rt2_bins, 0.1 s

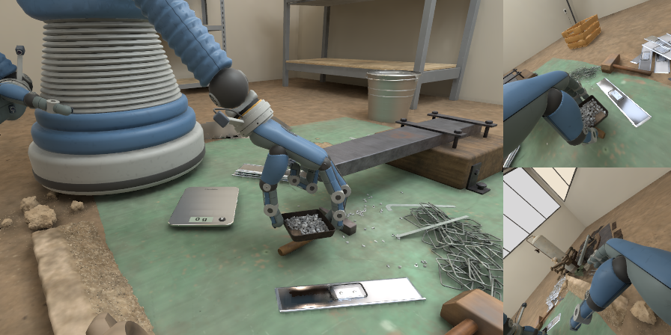R 404 52 286, 21 95 -24, 97 -22 -4, 154, tips 26 -17 196, 37 167 199, 7 168 200, -22 168 194. L 395 701 90, 14 6 -99, 18 -98 -3, 94, tips 27 -26 197, 41 -151 200, 11 -142 200, -19 -69 90. Camera 987 742 450, -90 -22 -38, -23 97 -2

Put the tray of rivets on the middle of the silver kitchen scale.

0 128 128 128 128 128 128 0 128 128 128 128 128 128 128 128 128 128 128 128 121 111 130 128 128 128 123 128 128 128 128 128 128 128 128 128 128 128 128
